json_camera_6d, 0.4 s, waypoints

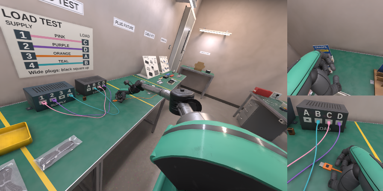R -198 43 766, -54 84 11, -61 -48 64, 6, tips 18 31 106, 18 62 107, 6 43 74, -10 40 66, -21 39 59. L -554 56 -136, -24 58 78, 97 12 21, 4, tips 17 -33 107, 18 -61 107, 6 -43 74, -10 -40 66, -22 -39 59. Base. Head -59 21. Camera 423, 21 -87 -46
{"right": {"position": [-0.198, 0.043, 0.766], "rotation": [-0.586, -0.274, -0.763, -0.606, -0.477, 0.637], "gripper": 0.006, "thumb": [0.018, 0.031, 0.106], "index": [0.018, 0.062, 0.107], "middle": [0.006, 0.043, 0.074], "ring": [-0.010, 0.040, 0.066], "little": [-0.021, 0.039, 0.059]}, "left": {"position": [-0.554, 0.056, -0.136], "rotation": [-0.027, -0.807, 0.590, 0.971, 0.118, 0.206], "gripper": 0.004, "thumb": [0.017, -0.033, 0.107], "index": [0.018, -0.061, 0.107], "middle": [0.006, -0.043, 0.074], "ring": [-0.010, -0.040, 0.066], "little": [-0.022, -0.039, 0.059]}, "base": [0.000, 0.000, 0.000], "head": [-1.036, 0.359]}

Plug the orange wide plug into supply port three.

{"right": {"position": [-0.198, 0.045, 0.766], "rotation": [-0.586, -0.274, -0.762, -0.608, -0.473, 0.638], "gripper": 0.000, "thumb": [0.018, 0.034, 0.106], "index": [0.019, 0.055, 0.107], "middle": [0.006, 0.044, 0.074], "ring": [-0.010, 0.040, 0.066], "little": [-0.021, 0.039, 0.059]}, "left": {"position": [-0.554, 0.056, -0.136], "rotation": [-0.027, -0.807, 0.590, 0.971, 0.118, 0.206], "gripper": 0.004, "thumb": [0.017, -0.032, 0.107], "index": [0.018, -0.061, 0.107], "middle": [0.006, -0.043, 0.074], "ring": [-0.010, -0.040, 0.066], "little": [-0.021, -0.040, 0.059]}, "base": [0.000, 0.000, 0.000], "head": [-1.035, 0.359]}
